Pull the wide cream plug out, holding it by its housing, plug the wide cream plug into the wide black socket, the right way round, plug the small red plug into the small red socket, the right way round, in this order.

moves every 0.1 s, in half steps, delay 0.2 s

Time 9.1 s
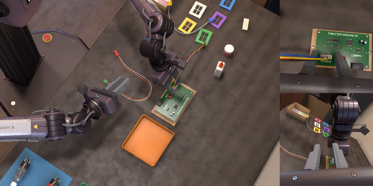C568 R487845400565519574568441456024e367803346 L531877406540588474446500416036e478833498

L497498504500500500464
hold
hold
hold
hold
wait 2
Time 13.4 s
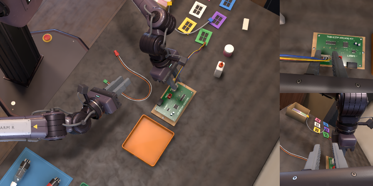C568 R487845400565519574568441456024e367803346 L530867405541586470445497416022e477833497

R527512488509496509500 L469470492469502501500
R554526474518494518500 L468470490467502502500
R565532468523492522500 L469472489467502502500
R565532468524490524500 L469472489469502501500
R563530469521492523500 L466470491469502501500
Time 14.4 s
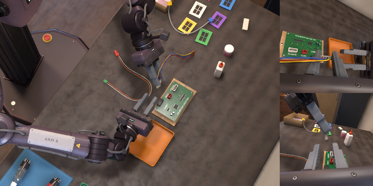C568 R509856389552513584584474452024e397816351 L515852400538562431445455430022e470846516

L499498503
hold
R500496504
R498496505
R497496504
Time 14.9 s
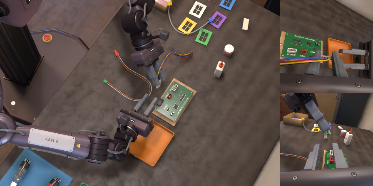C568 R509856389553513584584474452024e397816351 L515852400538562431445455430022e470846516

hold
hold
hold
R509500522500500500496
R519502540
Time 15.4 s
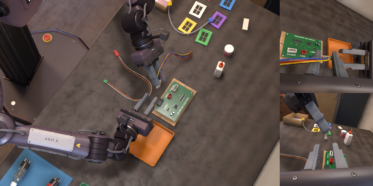C568 R509855389553513584584474452024e397816351 L515852400538562431445455430022e470846516

R522504545
R519502540499500498500
R514502531
R509502522
R504500512
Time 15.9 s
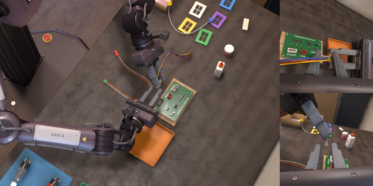C568 R514856398553513584583473452020e401819353 L515852400538562431445455430022e470846516

R501498506
hold
R499498503500500500480
hold
hold
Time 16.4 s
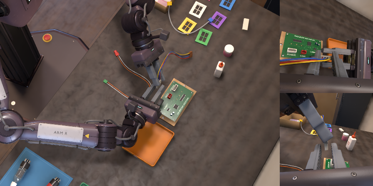C568 R515857400553513584583473452020e402819353 L515852400538562431445455430022e470846516

hold
hold
hold
hold
hold
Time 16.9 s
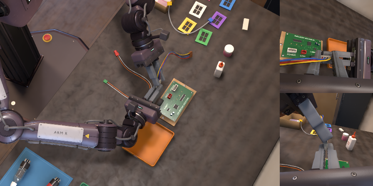C568 R515857400553513584583473452005e402819354 L515852400538562431445455430022e470846516

L499498503500500500512
hold
hold
hold
hold
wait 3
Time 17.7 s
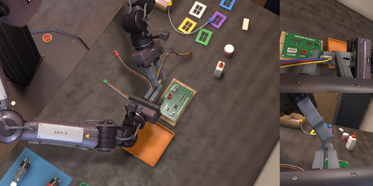C568 R515857400553513584583473452005e402819354 L515852400538562431445455430034e470846516

hold
R498498501493494490500 L497498504
R500496500485486481500 L496498505501502502500
R503496501481484476500 L496500505503502505500e494502485
R504498503481486476500 L497500504503502505500
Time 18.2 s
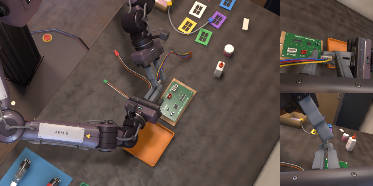C568 R515857400551514585583467456005e403819353 L515852400537562431445455430034e470846516

R501498502481486476500e531468499 L496500505504504503500
R501496502481484476500 L495498503504504503500
R500496500482484478500 L495500503502502504500
R501498502482486478500e529470503 L497500504502502504500
R502496504481486476500 L497500504502502504500
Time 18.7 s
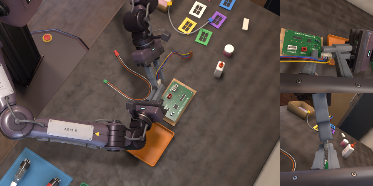C568 R516856399541519589578442476005e410811353 L514852400533565432445455430034e470846513

R501494502481484476500 L496498502502502504500
R501496502482484478500 L495500503504502503500
R499496503483486477500 L497500504504502503500
R499496503482486475500 L499500503502502504500
R499496503482486478500 L496500502502502504500
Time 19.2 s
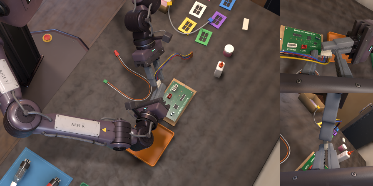C568 R517856399533526591565424498005e416803354 L513853400530568433445455430034e470845510

R499496503489490488500 L496500502
hold
hold
L499498503500500500466
hold
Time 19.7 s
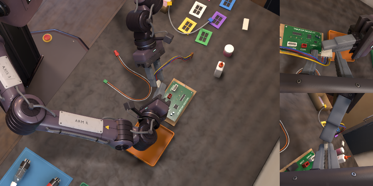C568 R517856399529531590554417511005e420797355 L513853400528569434445455430034e470844509

hold
hold
hold
hold
hold
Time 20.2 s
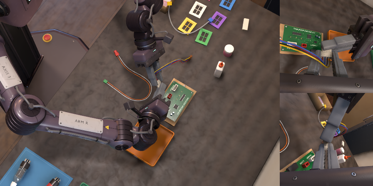C568 R517856399529531590555417511005e420797355 L513853400527569434445455430022e470844509

hold
hold
hold
hold
hold
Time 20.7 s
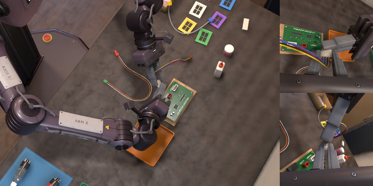C568 R517856399529531590555417511005e420797355 L513853400527569434445455430022e470844509

R496498502499500498515
hold
R496498502500500500500 L499498503500500500500
hold
L499498503
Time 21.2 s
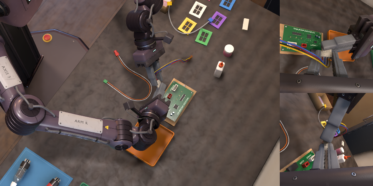C568 R517856399530531590554417511005e419797355 L513853400527569433445455430022e470844509

hold
hold
hold
R486484465
R475472432
R481478447
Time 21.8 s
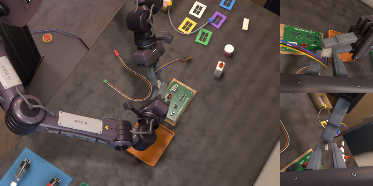C568 R517855399529531590554417511020e419797355 L513853400527570434445455430022e470844509

hold
hold
hold
R497498504
hold
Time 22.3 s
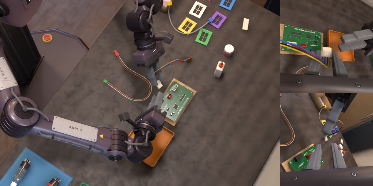C568 R514852389530531590554417511020e416795353 L513853400527570434445455430022e470844509

hold
R486484465 L494516501504496486500
R475472427 L488536502508492473500
R470466412 L481542503510490468500
R467466416e497508499 L481540503509490466500
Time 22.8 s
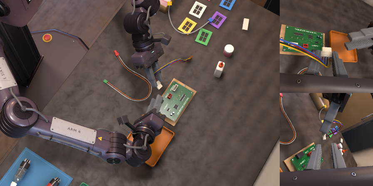C568 R512850383530531590554417511020e415794352 L513856400533569436443460428022e470845510

R469466415e502522504 L483542502509490466500
R470472421e506530508 L484542504508490469500
R480484454e507522505 L483542502509490470500
R493494490e507512505 L486544503509490470500
R498496505e507508505 L496544500507492474500
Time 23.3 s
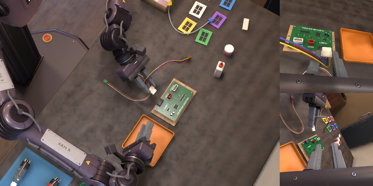C568 R504842360530531590554417511020e413796351 L508868400559560447442486420022e478838520

Re509506504 L504542495504494482500
L511536492504498491500
L515530490503500496500
L508518494
hold
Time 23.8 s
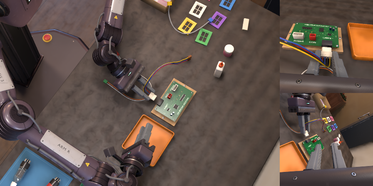C568 R504842360530531590554417511020e413796351 L509880398572551453445501416022e485828511

hold
L499498503
hold
L499498503
L499498503
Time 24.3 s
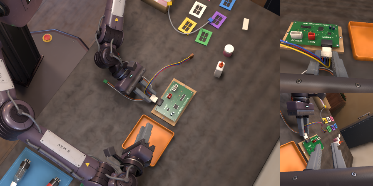C568 R504842360530531590554417511020e413796351 L510881397572551453445500416022e484828509

L503498501497500499500
L506500499
L507500496
L505498497
L504498498
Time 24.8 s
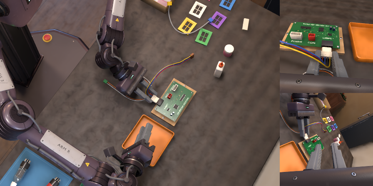C568 R504842360530531590554417511020e413796351 L511882397572551453445500416022e484828509

L505498497
hold
hold
L505498497
L509498495
L511498494
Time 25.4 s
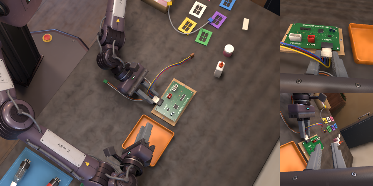C568 R504842360530531590554417511020e413796351 L512881396572551453445500416022e484828508

L511498494
L505498497
L501498502497502499510
L499498503499502498507
hold
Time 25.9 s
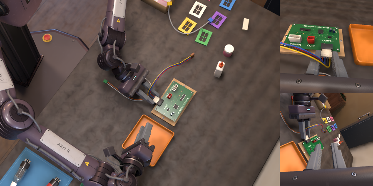C568 R504842360530531590554417511020e413797351 L513881396572551453446500416022e484828508

hold
hold
R497496504
hold
L499498503
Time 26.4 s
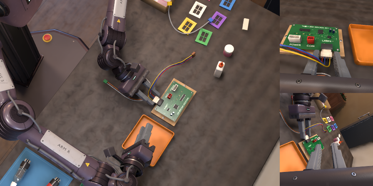C568 R504842360530531590554417511020e413796351 L513882396572551453445500417029e484828508

hold
hold
hold
hold
hold
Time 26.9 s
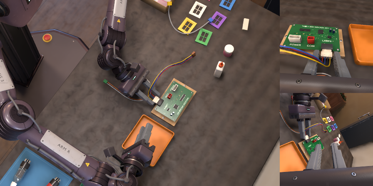C568 R504842360530531590554417511020e413796351 L513882396572551453445500417029e484828508

hold
hold
hold
hold
hold
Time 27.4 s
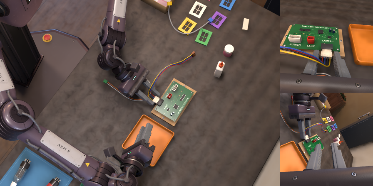C568 R504842360530531590554417511020e413796351 L513882396572551452445500417029e484828508

L485502510
L475506518498500501487
L482504514
hold
hold
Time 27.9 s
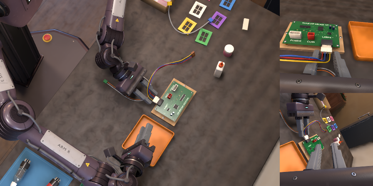C568 R504842359530531590554417511020e413796351 L510882397572551452445499417029e485828509

hold
hold
hold
hold
hold
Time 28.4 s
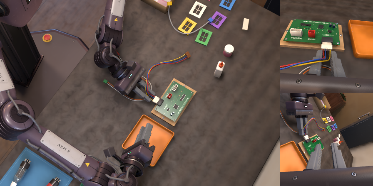C568 R504842360530531590554417511020e413796351 L509883398572551452445499417016e485828509

hold
hold
hold
hold
hold
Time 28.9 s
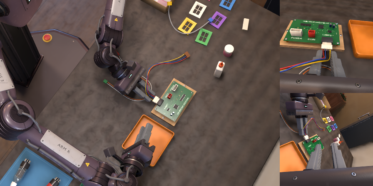C568 R504842360530531590554417511020e413796351 L509883398572551452445499417016e485828509

hold
hold
hold
hold
hold
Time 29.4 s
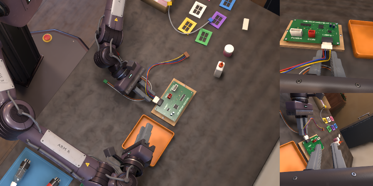C568 R504842360530531590554417511020e413796351 L509883398572551452445499417016e485828509

hold
L505498497
L511498494
L512500493
L514498493
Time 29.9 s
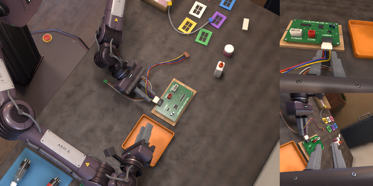C568 R504842360530531590554417511020e413796351 L510883398572551452445499417016e485828509

L519498490
L523500488
R501502502 L527500486
L530498484
Le494508492
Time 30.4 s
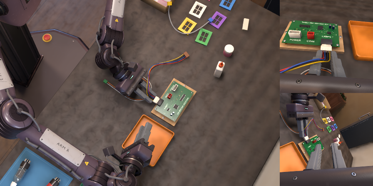C568 R504842360530531590554417511020e413797351 L511883397572551452445500417017e484828508

L526498489
R502500499 L527498488
hold
L524498490
L512498498
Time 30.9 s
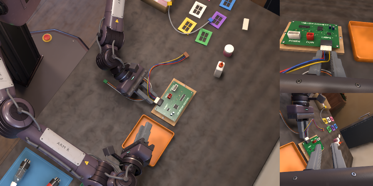C568 R503842360530531590554417511020e413797352 L511883396571552453445500417017e483830508

L502498504499500498512
L497498504499500498500
hold
hold
hold
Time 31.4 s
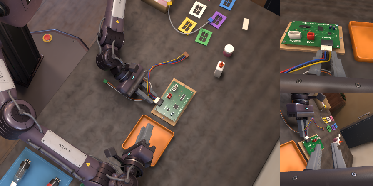C568 R504842359529531590554417511020e413797351 L511883396572551453445500416020e484829508

hold
hold
hold
L499498503
hold
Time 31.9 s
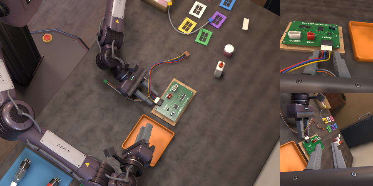C568 R504842360530531590554417511020e413796351 L511883396572551453445500416029e484829508

hold
hold
L507492496
L516488492500500500471
L512492493
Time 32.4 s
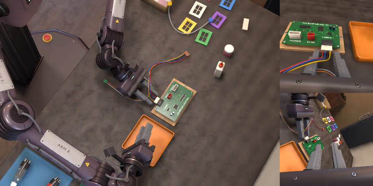C568 R504842360530531590554417511020e413796351 L511883397572551453445500416029e484829509

hold
hold
hold
hold
hold
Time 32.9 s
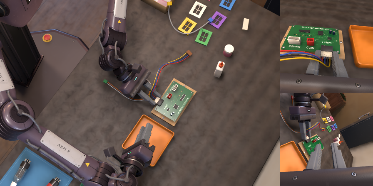C568 R504842360530531590554417511020e413796351 L514881395572551453445500416022e484829508

hold
hold
hold
hold
hold
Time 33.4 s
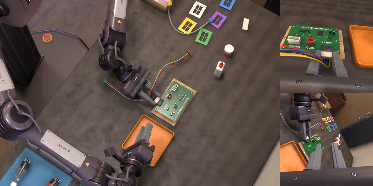C568 R504842360530531590554417511020e413796351 L514882395572551453445500416022e484829508

hold
hold
hold
hold
hold
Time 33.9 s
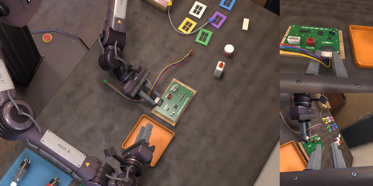C568 R504842360530531590554417511020e413796351 L514882395572551453445500416022e484829508

hold
hold
hold
hold
hold
